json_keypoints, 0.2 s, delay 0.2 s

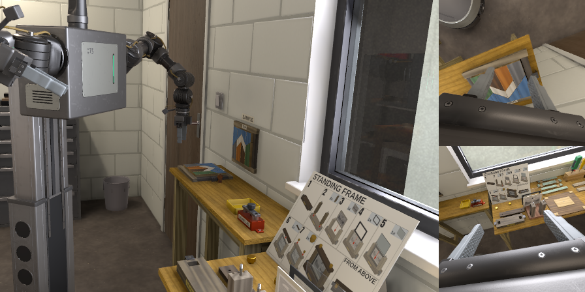R 348 -510 481, 75 44 -50, 54 -84 7, 110. L 190 621 160, 0 0 -100, -7 100 0, 62. Base. Camera 871 -1220 558, -25 94 -21, 96 27 5
{"right": {"points": [258.4, -563.4, 540.9, 312.7, -455.6, 477.1, 383.1, -564.5, 485.5]}, "left": {"points": [189.7, 620.1, 280.0, 187.1, 661.7, 160.2, 192.4, 579.5, 159.8]}, "base": [0.0, 0.0, 0.000]}

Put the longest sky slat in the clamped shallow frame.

{"right": {"points": [259.2, -562.7, 540.8, 313.4, -455.0, 477.0, 383.9, -563.9, 485.5]}, "left": {"points": [186.7, 618.2, 282.1, 184.8, 659.2, 162.1, 188.8, 576.9, 162.1]}, "base": [0.2, 0.0, 0.000]}
